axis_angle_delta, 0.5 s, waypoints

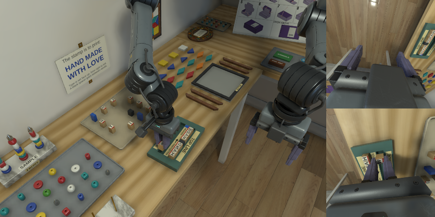R 387 -55 63, 0 0 -100, 8 -100 0, 19. L 330 240 216, 0 0 -100, 0 -100 0, 94. Base. Camera 778 247 725, -56 -43 -71, -60 80 -1

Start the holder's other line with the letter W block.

right position: 0.1 0.0 -2.2; rotation: 0.51 -0.72 -0.47 0.2; gripper: 1.1
left position: 0.0 0.0 0.0
base: 0.0 0.0 0.0
